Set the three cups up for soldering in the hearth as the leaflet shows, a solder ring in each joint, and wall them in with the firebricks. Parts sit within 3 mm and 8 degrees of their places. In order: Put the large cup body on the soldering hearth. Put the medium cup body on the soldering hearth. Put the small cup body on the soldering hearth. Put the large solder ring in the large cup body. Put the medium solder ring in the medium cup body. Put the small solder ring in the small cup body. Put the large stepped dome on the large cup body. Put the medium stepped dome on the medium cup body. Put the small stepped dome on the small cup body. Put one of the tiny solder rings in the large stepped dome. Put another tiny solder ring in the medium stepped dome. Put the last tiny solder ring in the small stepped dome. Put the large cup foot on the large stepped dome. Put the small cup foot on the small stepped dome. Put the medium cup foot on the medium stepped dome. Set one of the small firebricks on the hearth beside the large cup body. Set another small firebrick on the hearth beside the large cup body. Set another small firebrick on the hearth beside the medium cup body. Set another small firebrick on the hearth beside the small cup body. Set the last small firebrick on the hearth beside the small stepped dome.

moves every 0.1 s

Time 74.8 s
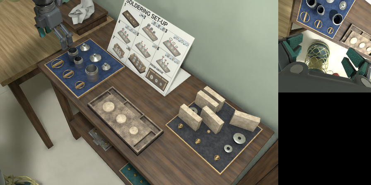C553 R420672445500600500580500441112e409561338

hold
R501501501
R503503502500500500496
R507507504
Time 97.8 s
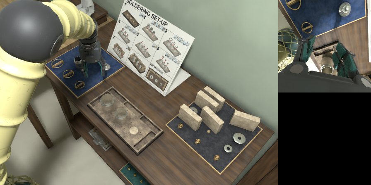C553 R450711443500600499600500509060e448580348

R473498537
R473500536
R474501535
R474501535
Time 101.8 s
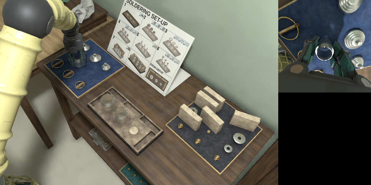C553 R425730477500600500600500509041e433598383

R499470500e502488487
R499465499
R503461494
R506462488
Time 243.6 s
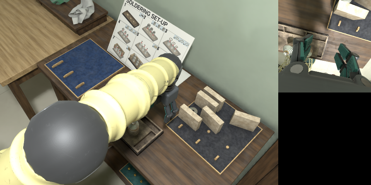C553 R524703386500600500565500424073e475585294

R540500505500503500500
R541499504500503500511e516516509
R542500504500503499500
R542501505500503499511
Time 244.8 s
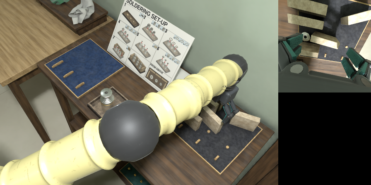C553 R574712392499600500559500420112e495611313

R500519500e505508500
R498513500
R499509500
R499505500
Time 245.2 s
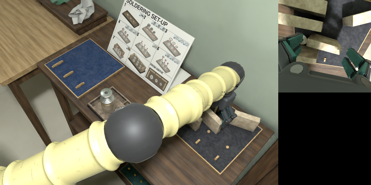C553 R575719392500600500560500420112e497614313

R499502501
hold
hold
hold
R499502500
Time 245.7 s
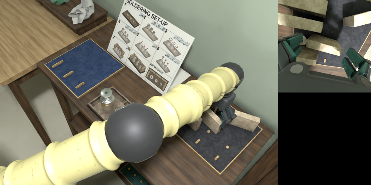C553 R575720392500600500559500420112e497614313

R499506500
R499510500500501500500
R499512500
R499512500
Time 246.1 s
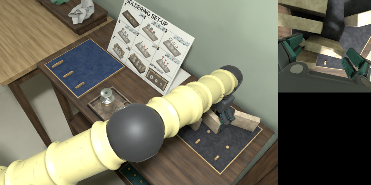C553 R574724392500600500559500419112e498616314

R500510500
R500507500
R499504500
R498502500
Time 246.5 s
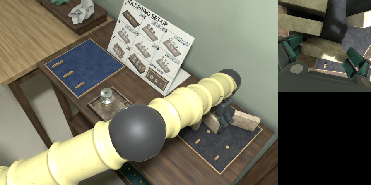C553 R575728392500600500559500419112e499617315

hold
hold
R500499500500500500492
hold
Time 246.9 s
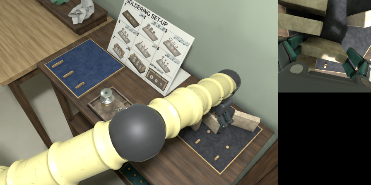C553 R574728392500600500559500419105e499617315

hold
hold
R499499500500500500494
hold
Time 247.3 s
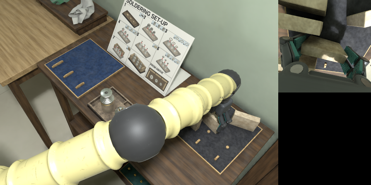C553 R574728392500600500559500419100e499618315

hold
R499499500500500500490
hold
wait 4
R500497500
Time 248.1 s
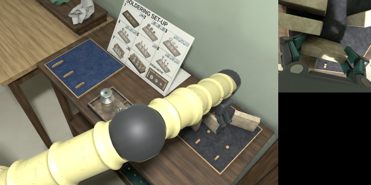C553 R574728392500600500559500419099e499617315

R501495499
R502495497
R503496495
R504497494
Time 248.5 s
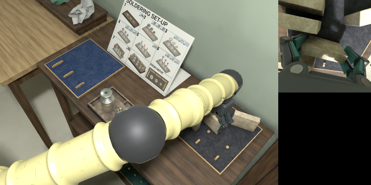C553 R575727391499600500559500419099e499617314

R505498494
R504500494
R503501494
R503501496500500499500
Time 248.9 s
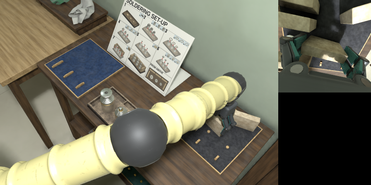C553 R578727388499600500559500419099e499618312

R502500498e502503496
R500501499
R500501499
hold
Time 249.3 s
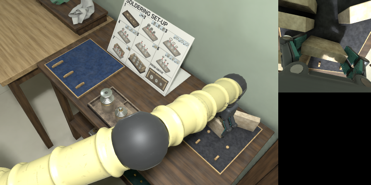C553 R579728387500600500559500419099e500619311

R499499500
hold
hold
R499500500500500500514
hold
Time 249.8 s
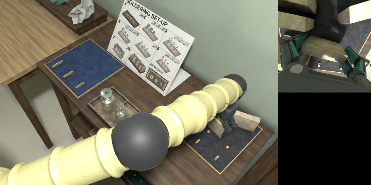C553 R578728387500600500559500419101e500619311

hold
hold
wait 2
R500496500
R500491500
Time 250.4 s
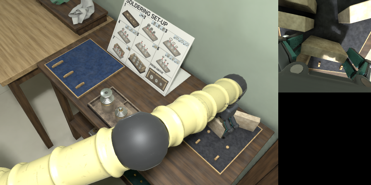C553 R579728387500600500559500419112e500619311

R500485500
R499479500
R497476502
R494477506500500500481
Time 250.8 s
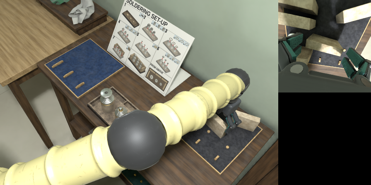C553 R578720387500600500559500419112e498615310

R488483511500499500500
R483490515499497500467
R481495518499496500500
R480498519500496500484e496496507
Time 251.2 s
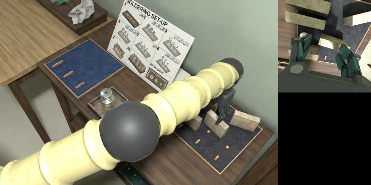C553 R572715394500600500562500421078e495611313

R480499519500496500500
R481499518500496500483
R480499517500497500500
R481500515500498500500
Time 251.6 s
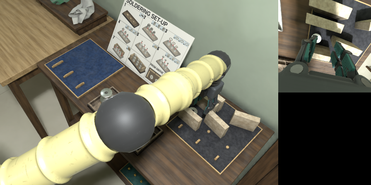C553 R564714401500600500566500425050e493609316

R485503512
R489506509
R494507506
R498504503
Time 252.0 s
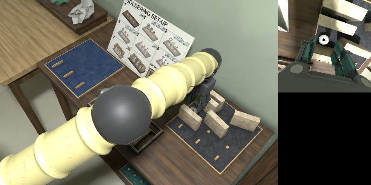C553 R558717406500600500567499425050e491608320

R499501501
hold
hold
hold
R499503500
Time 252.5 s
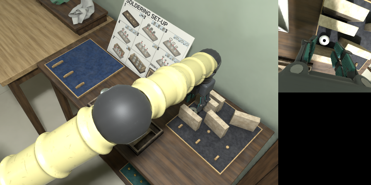C553 R558717406500600500567500425050e491608320

R499506501e505505498
R499511501
R499514500
R500516500
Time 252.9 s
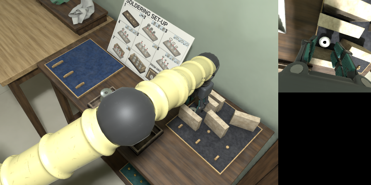C553 R558722406500600500567500425050e493610320

R501514501
R500514500
R498514499
R498514499
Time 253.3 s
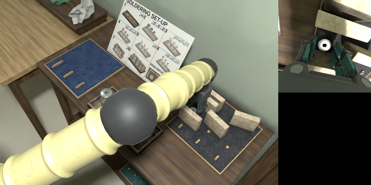C553 R558729406500600500567500425050e495613322

R499513500
R499509500
R499505500
R499503500
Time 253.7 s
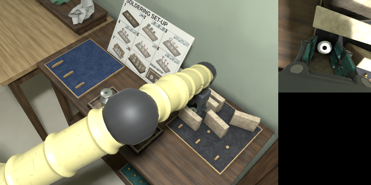C553 R558733406500600500567500425050e495615323

R499503500
hold
hold
hold
R499499501500500500496
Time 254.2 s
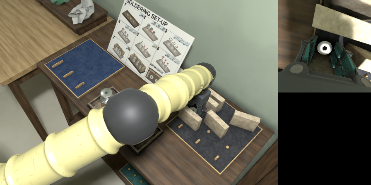C553 R558734406500600500567500425050e495615323

R500500501
hold
hold
R500499500500500500496
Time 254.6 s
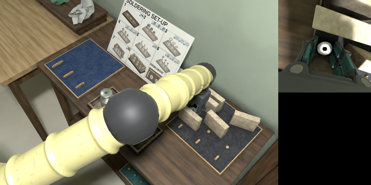C553 R558734406500600500567500425046e496615323

hold
hold
R499499500500500500492
hold
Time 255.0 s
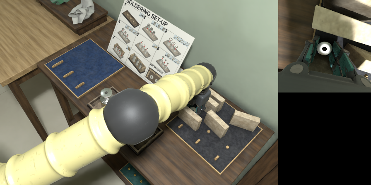C553 R558734406500600500567500425037e496615323

hold
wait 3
R500497500
R500494500
R500490500
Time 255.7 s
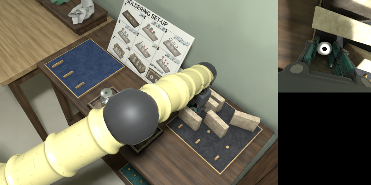C553 R558733406500600500567500425037e495615323

R499487500
R499480499
R499472499
R498464500e494487490
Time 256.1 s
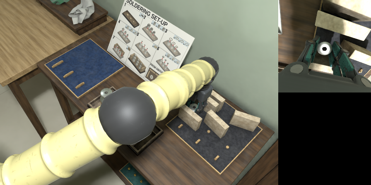C553 R558727406500600500567500425037e493611321

R497458501
R495456501
R492459500
R482466498
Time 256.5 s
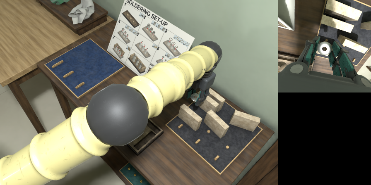C553 R556707406500600500567500425037e489603317

R471475496
R462485495e485479483
R456492494
R454497494
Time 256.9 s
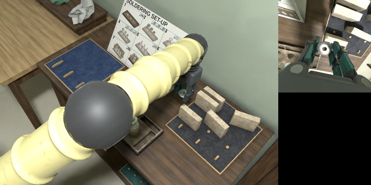C553 R541699403501600500567500425037e482593310

R453497495
R454498495
R456500494
R458500494e486486490
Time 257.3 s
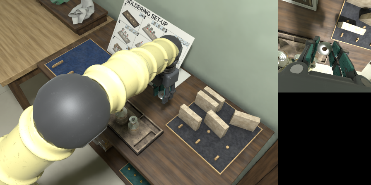C553 R521699401501600500567499425037e473584306

R458499496
R456499496
R455499496
R455499495
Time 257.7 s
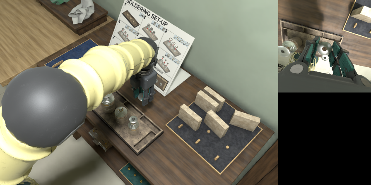C553 R502699399501600500567499425037e465577303

R456500495e484488494
R460504495
R466509496
R479515499
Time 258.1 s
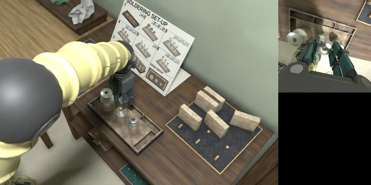C553 R486700397501600500567499425037e458572303

R491519501
R498516501
R500509500
R500504499
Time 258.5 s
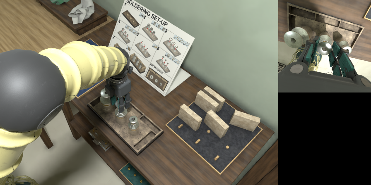C553 R482708397500600500567500425037e459573307

R500502500
R500502500
hold
hold
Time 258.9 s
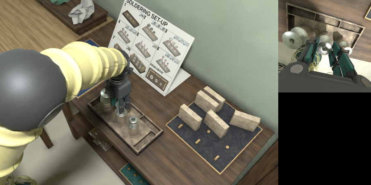C553 R482709397500600500567500425037e459573308

hold
R499501500
hold
R500502500
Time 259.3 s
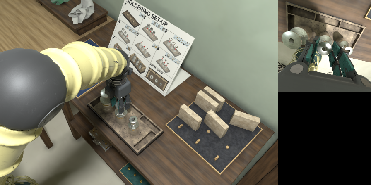C553 R482709397500600500567500425037e459573308

R500502500
R500502500
R500502500
R500502500
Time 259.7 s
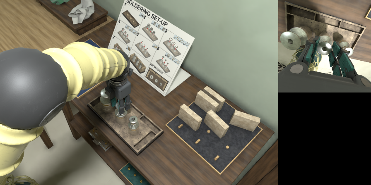C553 R482710396500600500567500425037e459574309

R499502500
R499502500
hold
R500501500
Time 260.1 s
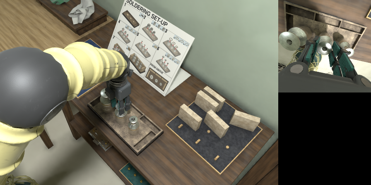C553 R482711396500600500567500425037e459574309

hold
hold
hold
R499499500500500500515
R499499500500500500513
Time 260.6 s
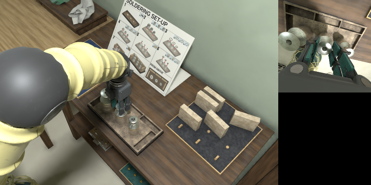C553 R482712396500600500567500425037e459574309

hold
R500500500
hold
hold
hold
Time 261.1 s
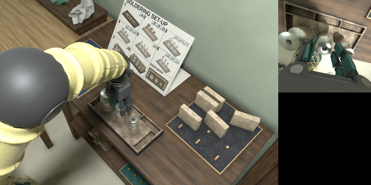C553 R482711396500600500567500425050e459574309

R499496500
R499493500
R499488500e500499490
R500485500
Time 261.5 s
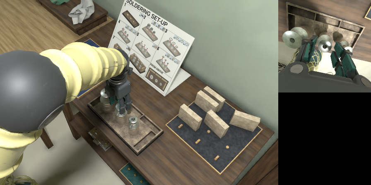C553 R482708396500600500567500425050e459573307

R506485500
R512488503
R521492505
R530497507500500500510
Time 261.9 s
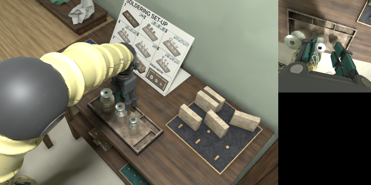C553 R489703398500600500567500425050e460574304

R537498508
R540498509500500500517
R541497508e520515503
R542498507500500499506
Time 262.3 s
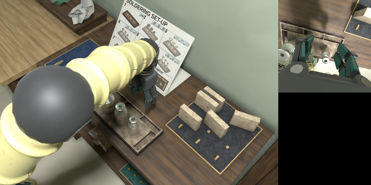C553 R507702401499600500567500425071e468580306

R543500507
R542500509500500499507
R541500510
R541501509501500500507e518519509
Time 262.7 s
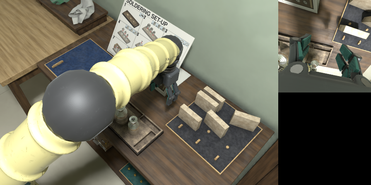C553 R526702405499600500567500425084e476587310

R542501508
R543501506500500499507
R541501506e516519511
R540501507500501499507
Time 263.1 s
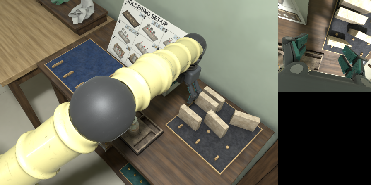C553 R545703408499600500567500425098e484596315

R541500507
R542499507500500499510
R541502507
R539508507
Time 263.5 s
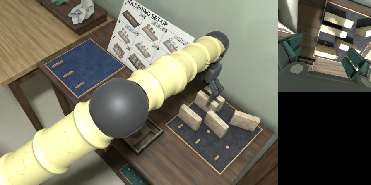C553 R564703411499600499566500425112e490606322

R533518506
R524525506
R513526504e510521507
R504524502
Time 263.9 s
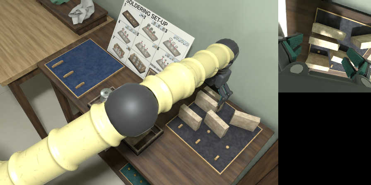C553 R573714413499600499566500425112e495618329

R500518500
R499512500
R498508500
R499505500
